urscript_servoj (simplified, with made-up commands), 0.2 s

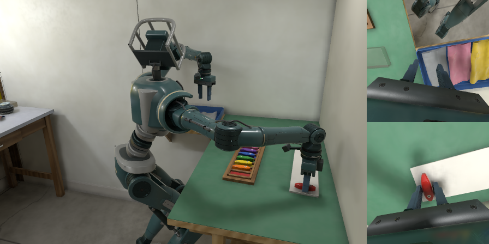R joints 113 84 -117 75 -87 87 -144, 387 -607 24, -1 0 -100, 72 70 -1, 29. L joints 125 34 -95 120 -57 88 -69, 315 88 189, -1 -1 -100, -45 89 0, 45. Torso joints 265. Base. Camera -375 -1331 658, 34 87 -36, 93 -38 -3
right: servoj([1.9640, 1.4729, -2.0409, 1.3103, -1.5143, 1.5138, -2.5161])
right: rq_move(187)
left: servoj([2.1889, 0.5964, -1.6615, 2.0997, -0.9941, 1.5386, -1.2012])
left: rq_move(150)
set_torso([0.265])
set_base([0.000, 0.000, 0.0000])

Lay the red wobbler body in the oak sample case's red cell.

right: servoj([1.9634, 1.4729, -2.0404, 1.3103, -1.5144, 1.5138, -2.5219])
right: rq_move(194)
